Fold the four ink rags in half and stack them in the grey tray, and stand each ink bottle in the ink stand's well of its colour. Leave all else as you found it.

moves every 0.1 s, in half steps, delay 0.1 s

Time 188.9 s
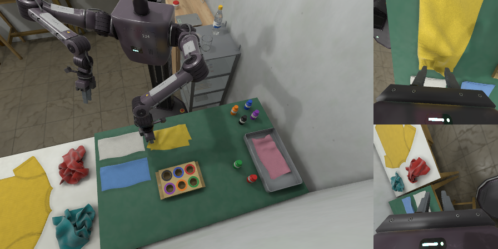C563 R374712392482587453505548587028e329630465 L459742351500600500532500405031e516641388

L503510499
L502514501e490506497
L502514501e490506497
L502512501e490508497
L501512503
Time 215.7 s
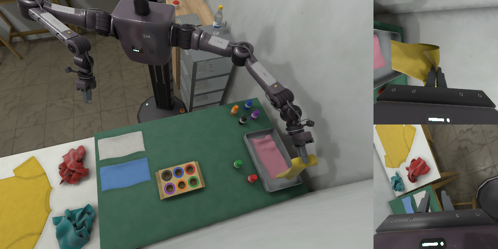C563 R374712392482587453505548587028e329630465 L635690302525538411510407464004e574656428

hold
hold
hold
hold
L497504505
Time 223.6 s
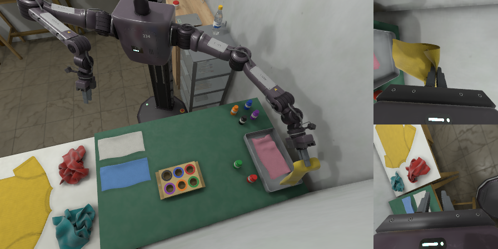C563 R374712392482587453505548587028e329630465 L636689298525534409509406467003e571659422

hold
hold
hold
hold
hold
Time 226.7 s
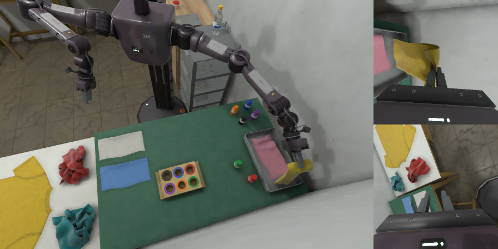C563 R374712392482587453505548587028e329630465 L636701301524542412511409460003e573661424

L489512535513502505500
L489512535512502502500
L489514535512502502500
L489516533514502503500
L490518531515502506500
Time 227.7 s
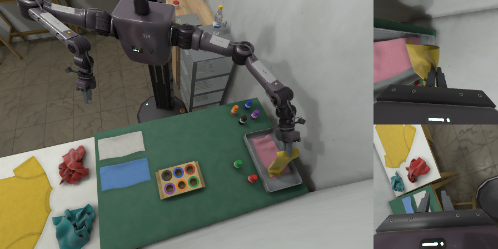C563 R374712392482587453505548587028e329630465 L631712318518565426515424437003e577658433

L491522529514500503500
L492522528516500504500
L490522528516500504500
L490522528514500503500
L493522530514500503500e497492492
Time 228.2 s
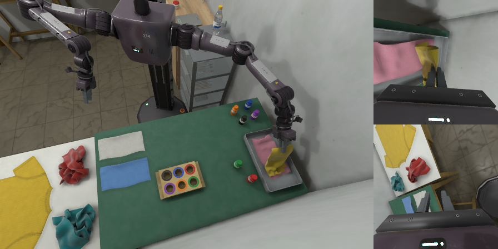C563 R374712392482587453505548587028e329630465 L630719325516575436518434427003e577658433

L493522530516500504500
L492522528515500506500
L490524528516500504500
L491524527516500504500
L492524528518500505500
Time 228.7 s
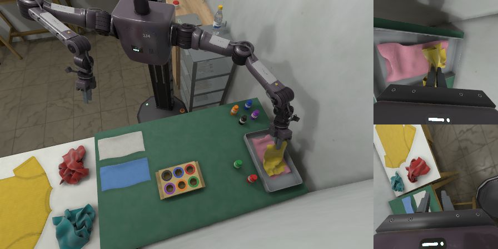C563 R374712392482587453505548587028e329630464 L628726332513584447520446418003e575657430

L491524529518500505500
L490524528519500503500
L490524528519500503500
L491524529518500505500
L492526528518500505500
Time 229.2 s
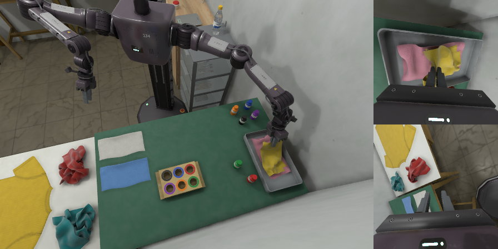C563 R374712392482587453505548587028e329629464 L626734339509592463522461410003e571658422

L491524527518500505500e472508458
L491518522514500503500e477508470
L493510517509500500500e483512476
L494506511504500500500e487510482
hold
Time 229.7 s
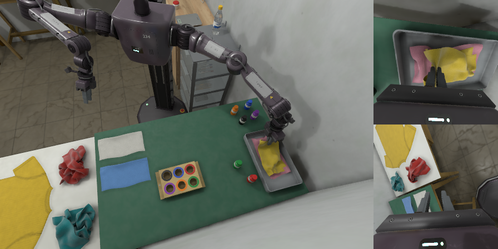C563 R374712392482587453505548587028e329630465 L625739344507596474523473406003e566660415

hold
L497496505
hold
hold
hold
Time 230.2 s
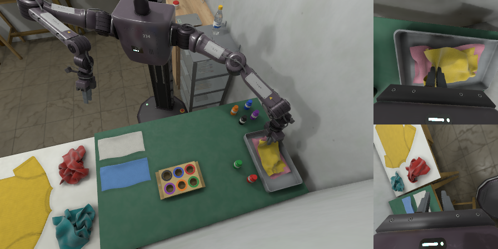C563 R374712392482587453505548587028e329630465 L625739344506596474523474406003e566660415

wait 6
L498492499496500500500
L500484491490500497500
L501476485484500496500
L504468480480500496500
L504464475478500495500
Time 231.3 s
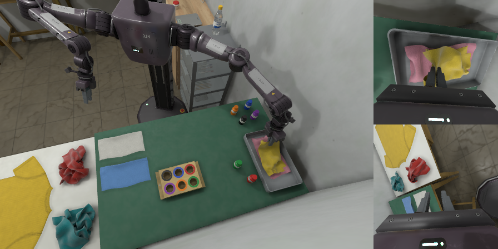C563 R374712392482587453505548587028e329630465 L626735340509593464522463410003e571658422

L502466474479500493500
L502466474479500493500
L504466475478500495500
L506464476476500494500
L506464476476500494500
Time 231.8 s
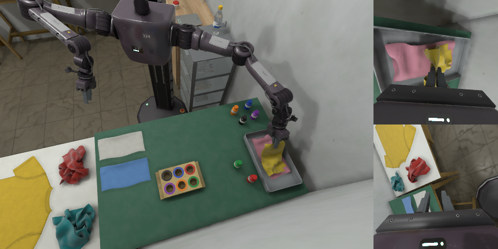C563 R374712392482587453505548587028e329630465 L628726333514583446520444419003e577658433

L505462473478500495500
L505462469480500496500
L506462467482500495500
L508460468482500495500
L508458468482500495500
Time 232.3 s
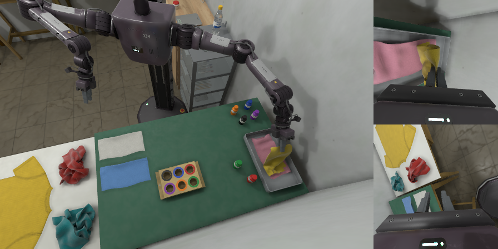C563 R374712392482587453505548587028e329630465 L630716323517571432517430431003e577658435

L507458470480500494500
L507458470480500494500
L507458470481500497500
L505460469481500497500
L507462470480500494500
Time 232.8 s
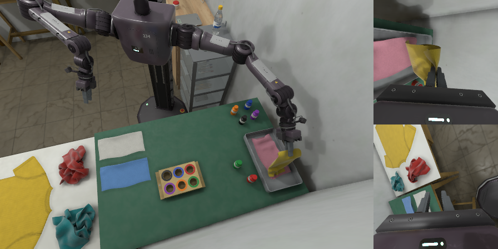C563 R374712392482587453505548587028e329630465 L632706314519558420514418444003e577658433

L505466469480500494500
L507468470480500494500
L507470470479500493500
L504470471478500495500
L506468471480500496500
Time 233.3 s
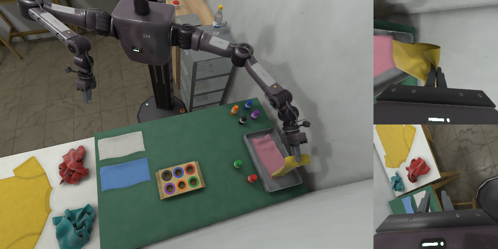C563 R374712392482587453505548587028e329630465 L635698305521540411510409461003e575659429

L506470471480500494500
L505480473484500496500
L503492477490500497500
L502502483
L502508488
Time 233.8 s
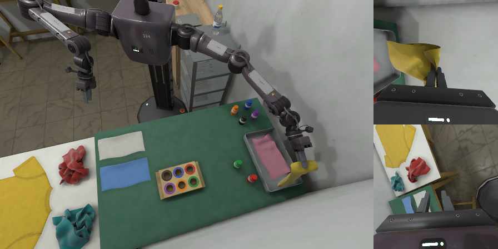C563 R374712392482587453505548587028e329630465 L637695297522530407507405471003e569663419

L502506492498498499500
L497504496
hold
L497498505
hold
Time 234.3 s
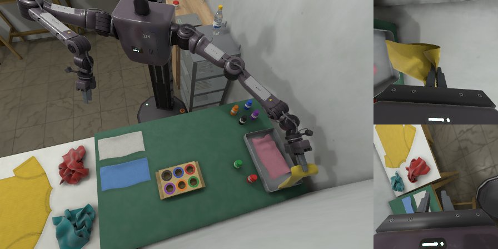C563 R374712392482587453505548587028e329630465 L637697295523529407507404472003e565666413

hold
hold
hold
L495494506
hold
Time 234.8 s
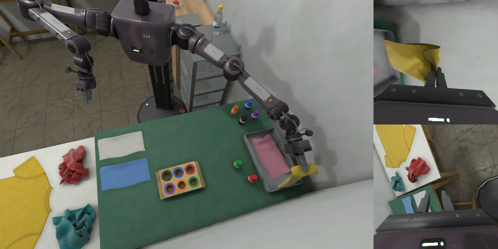C563 R374712392482587453505548587028e329630465 L637697295523529407507404471003e565666414

hold
L495496506
hold
hold
hold
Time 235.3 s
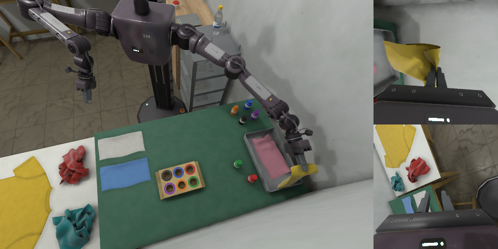C563 R374712392482587453505548587028e329630465 L637697295523529407507404471003e566666415

L497502505
L497510505
L494516511502500501500
L492518519505500503500
L492516528508500502500
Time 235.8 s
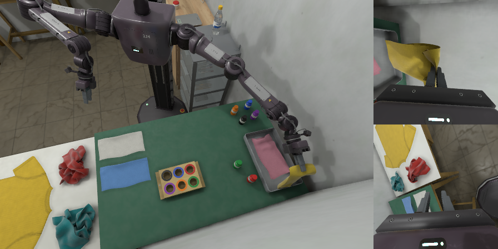C563 R374712391482587453505548587028e329630465 L637701297523531408508405470003e567666417

L489516533510502503500
L488514532510502503500
L488514532512500502500
L489516530512500502500
L492518528512500502500
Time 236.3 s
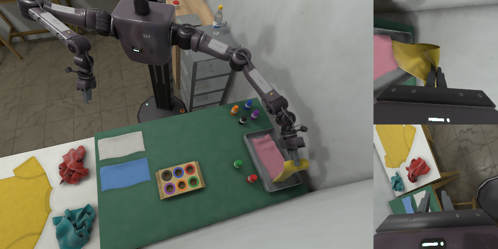C563 R374712392482587453505548587028e329630465 L635706304522542412510409459003e574662427

L492520528512500504500
L492520528513498505500
L492520528514498503500
L491518527514500503500
L492520528514498503500
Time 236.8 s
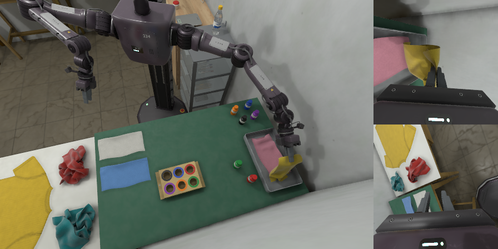C563 R374712392482587453505548587028e329630465 L633712311521553418513415448003e576661431

L491520527512498504500
L492520528512500504500
L492520528514502503500
L491520527516502504500
L491520527514502503500
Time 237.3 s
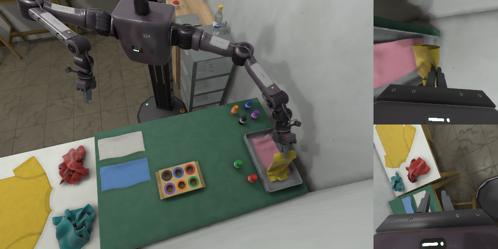C563 R374712392482587453505548587028e329630465 L631719318519564426516423438003e577660433

L492520528514502503500
L492522528514502503500
L492522528514502503500e497492492
L492520528514502503500
L491516527513502505500
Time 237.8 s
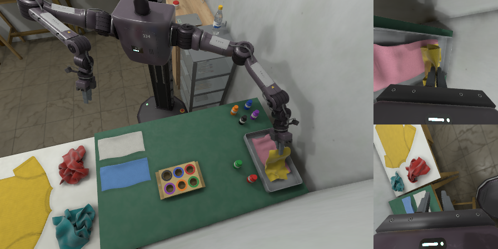C563 R374712392482587453505548587028e329630465 L630725325516574434516432428003e577659433

L491522529516500504500
L491522529516500504500
L491522529516500504500
L492520528516498504500
L492518528516498504500
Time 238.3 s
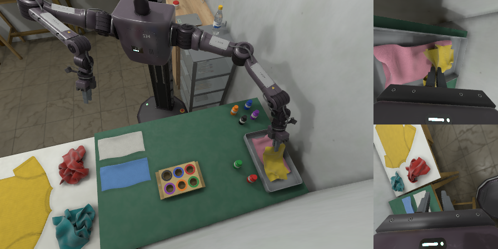C563 R374712392482587453505548587028e329630465 L628732332513583446519444419003e576659430

L491520529516498504500
L491520529516500504500
L490518528519500503500
L490516528519500503500
L491512522516500504500
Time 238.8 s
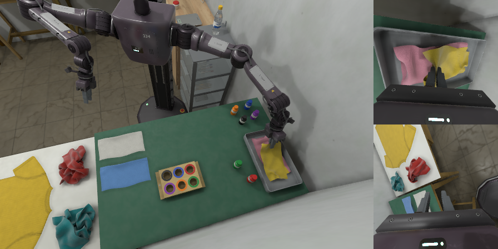C563 R374712392482587453505548587028e329630465 L626738339510591460521459411003e573659425

L492508519512500504500
hold
L497498505
L499498506
hold
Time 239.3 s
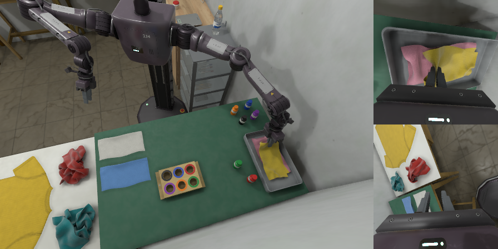C563 R374712392482587453505548587028e329630465 L626739341508593465522464409003e571659422

hold
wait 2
L497496501
L497498501
hold
hold
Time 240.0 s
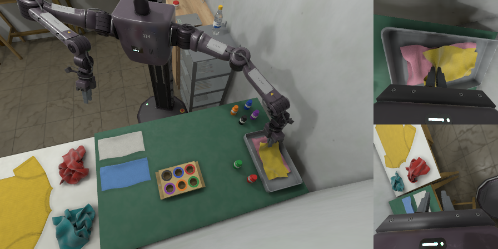C563 R374712392482587453505548587028e329630465 L626740341508593465522464409003e571659422

L498496504
hold
L497502505504500500500
L497508505508500502500
L497512505510500503500
L495514504511498501500
L494508503509500500510
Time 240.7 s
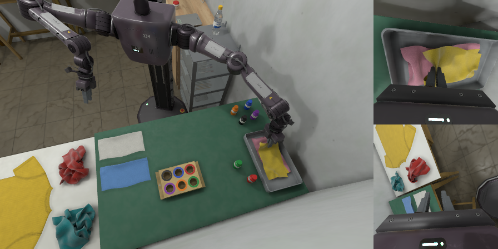C563 R374712392482587453505548587028e329630465 L626742341507595470522469407003e565663413

hold
L497496505
hold
hold
hold
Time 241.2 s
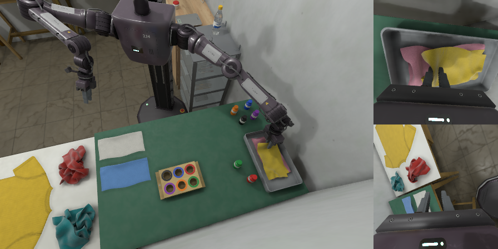C563 R374712392482586453505548587028e329630465 L626743341507596473522472407013e563664411

L495498504500500500515
L494496511
L494494515500500500515
L494494520
L494494520
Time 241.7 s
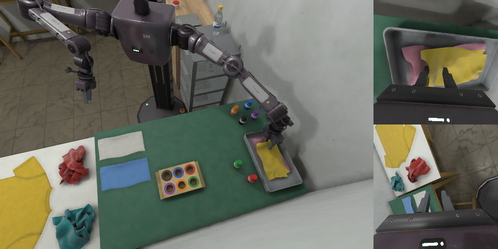C563 R374712392482587453505548587028e329630465 L625743342507596473522472406042e566662414

L494494520
L493494514
hold
L495494504
L496490507498500499500
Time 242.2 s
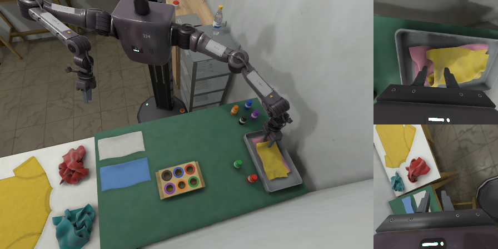C563 R374712392482587453505548587028e329630465 L625742345507596473522472407042e569660419

L495484509
L496478512497500501500
L494476511497500501500
L496476512496500498500
L494476511496500498500
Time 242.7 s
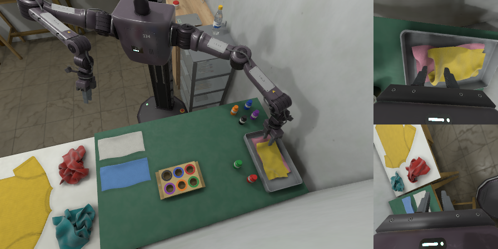C563 R374712392482587453505548587028e329630465 L624738347507596471522470407042e574657426

L493474510496500500500
L490468511494500499500
L486460513492500498500
L485460512492500498500
L487468511492500498500
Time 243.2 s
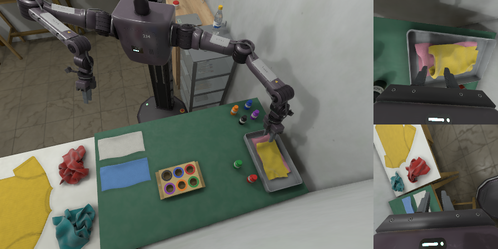C563 R374712392482587453505548587028e329630465 L622729349508594466522465409042e578658438

L492480507
L496490503
L497496501
hold
hold
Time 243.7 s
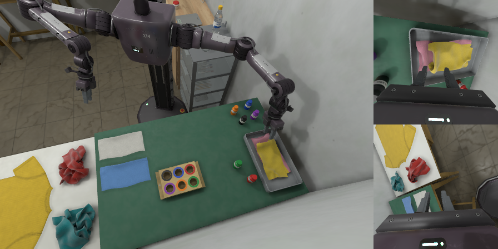C563 R374712391482587453505548587028e329630464 L621726350509593463522462410042e579659441

hold
L498504504500500500492
L499514506502500501478
L501524507504500500500
L503530508506500501466
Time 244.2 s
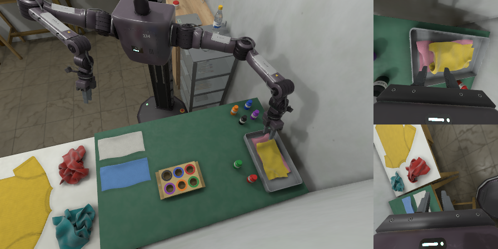C563 R374712392482587453505548587028e329630464 L621728351508593465522464409042e579659440

L503530506506500501500
L503532508506500501471
L501530507
L501526507502500501500
L499524506
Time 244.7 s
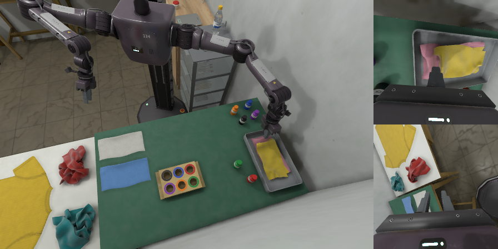C563 R374712392482587453505548587028e329630465 L622738352507595469522468408000e578659435

L498524504
L497522501
L499518497
L500510491496498498500
L501502485494500499500
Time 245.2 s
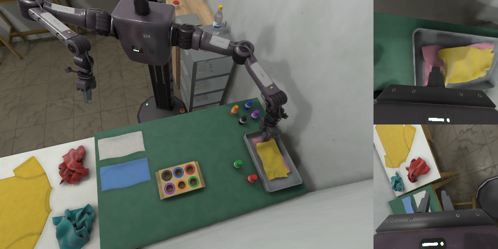C563 R374712392482587453505548587028e329630465 L622744351507595469522468408000e577660434

L503496481492500498500
L505496482492500498500
L503498481492500498500
L503496481492500498500
L502496483495500497500
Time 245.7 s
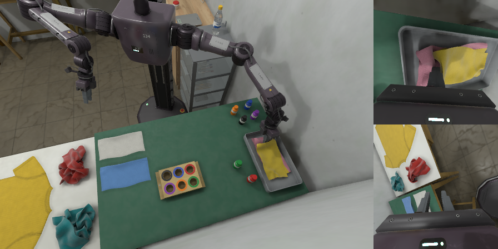C563 R374712392482587453505548587028e329630465 L623745346509592463522462410000e576660432

L504496484495500497500
L500494491494500499500
L498490504
L497484514
L495480518502500501500
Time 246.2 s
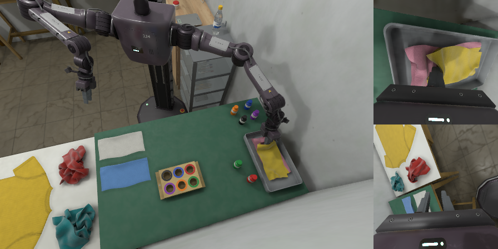C563 R374712392482587453505548587028e329630465 L624743343510591459521458412000e577660433

L493476521504500500500
L492474520506500501500
L493478517
L496482512504500500500
L497490510
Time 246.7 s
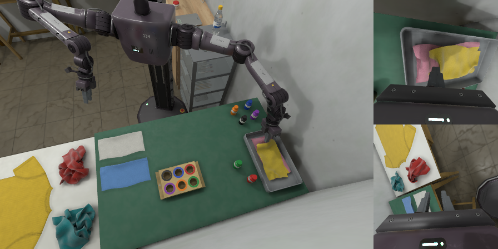C563 R374712392482587453505548587028e329630464 L623738348509592463522462410000e578659436

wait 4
L499496502
hold
L499498502
hold
hold
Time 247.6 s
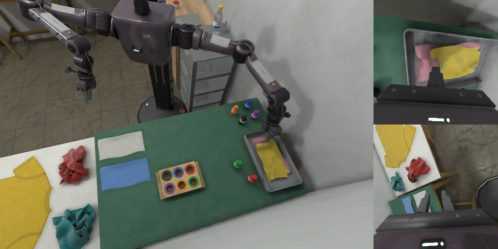C563 R374712392482587453505548587028e329630465 L623737348509593464522463410000e578659436

hold
L498496499502500501510
L500496496504500502528
L500498491506500501500
L501498489508500502540
L501500489510500503529
